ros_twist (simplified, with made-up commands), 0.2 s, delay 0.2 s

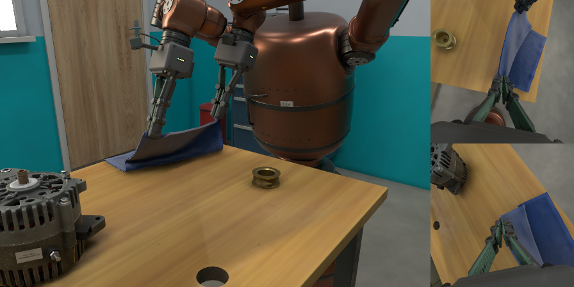R 829 61 873, 39 1 -92, -31 -94 -14, 4. L 611 63 872, 38 -7 -92, -1 -100 7, 2. Camera 1341 660 1103, -73 -61 -32, -64 77 0

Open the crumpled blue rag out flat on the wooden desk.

right_twist: {linear: {x: -0.002, y: 0.156, z: -0.118}, angular: {x: -0.23, y: -0.14, z: 0.50}}
right_gripper: {position: 0.000}
left_twist: {linear: {x: -0.002, y: 0.154, z: -0.117}, angular: {x: 0.11, y: -0.15, z: 0.02}}
left_gripper: {position: 0.000}
